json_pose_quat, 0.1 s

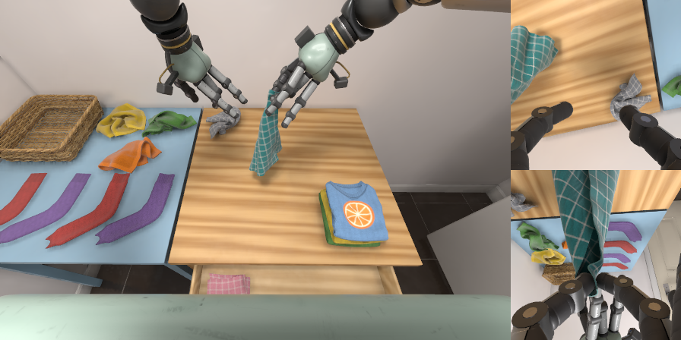R 552 -48 1154, -2 67 -74, -100 -2 1, 0, tips 0 -10 146, 23 84 143, 0 8 148, -23 78 145. L 578 129 1118, 19 -11 -98, 43 90 -2, 43, tips 0 32 145, 23 -103 129, 0 -29 147, -23 -102 129. Base. Head 0 54. Camera 128 -1 1445, 58 0 -82, 0 -100 0
{"right": {"position": [0.552, -0.048, 1.154], "rotation": [0.251, -0.665, 0.654, 0.260], "gripper": 0.000, "thumb": [0.000, -0.010, 0.146], "index": [0.023, 0.084, 0.143], "middle": [0.000, 0.008, 0.148], "ring": [-0.023, 0.078, 0.145]}, "left": {"position": [0.578, 0.129, 1.118], "rotation": [0.105, 0.219, 0.970, -0.033], "gripper": 0.043, "thumb": [0.000, 0.032, 0.145], "index": [0.023, -0.103, 0.129], "middle": [0.000, -0.029, 0.147], "ring": [-0.023, -0.102, 0.129]}, "base": [0.000, 0.000, 0.000], "head": [0.001, 0.950]}

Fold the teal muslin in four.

{"right": {"position": [0.550, -0.050, 1.157], "rotation": [0.233, -0.671, 0.660, 0.243], "thumb": [0.000, 0.003, 0.140], "index": [0.023, 0.089, 0.139], "middle": [0.000, -0.010, 0.139]}, "left": {"position": [0.575, 0.133, 1.107], "rotation": [0.125, 0.277, 0.952, -0.046], "gripper": 0.044, "thumb": [0.000, 0.031, 0.145], "index": [0.023, -0.102, 0.130]}, "head": [0.003, 0.950]}
